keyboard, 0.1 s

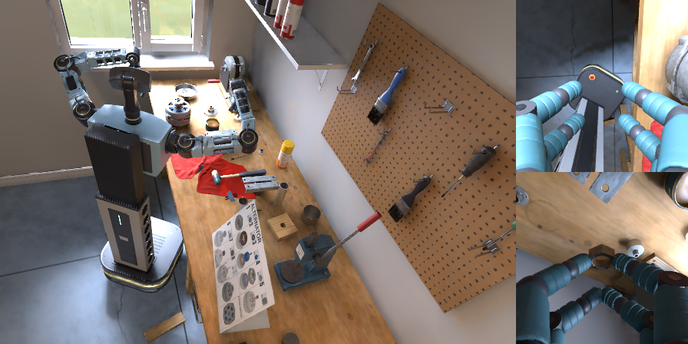R 114 1072 1446, 22 91 35, -85 1 52, 18, tips 19 -17 131, 19 17 131, -19 6 128, -19 -6 128. L -455 1081 1471, -1 100 2, 96 1 29, 36, tips 19 26 131, 19 -26 131, -19 -26 131, -19 25 131. Base. Camera 1281, 14 72 68, 98 -19 0

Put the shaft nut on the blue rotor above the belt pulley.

R> a19 w13 q3 l1 x15 L> x1
